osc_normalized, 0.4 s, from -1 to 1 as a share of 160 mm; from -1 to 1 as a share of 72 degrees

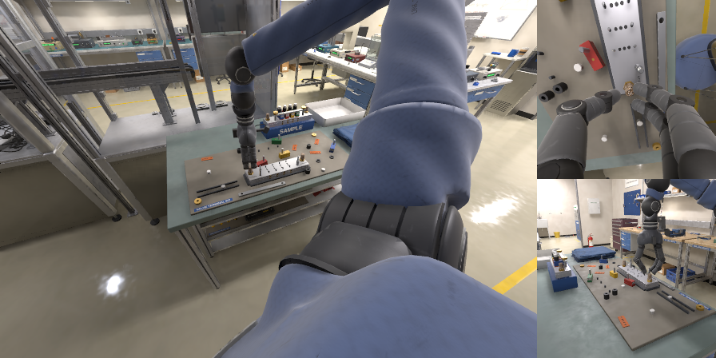R 569 -461 103, 0 0 -100, -76 65 0, 18, tips 0 -21 177, 15 20 178, -15 20 178. Base. Head -48 44. Camera 109 -68 586, 48 -53 -70, -74 -67 0

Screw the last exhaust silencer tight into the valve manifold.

[0.010, 0.026, -0.004, 0.003, 0.002, 0.586, 0.75, 0.000, 0.000, 0.000, 0.000, 0.000, 0.000, 0.000, 0.000, 0.000, 0.000, 0.000, 0.000, 0.000, 0.000]
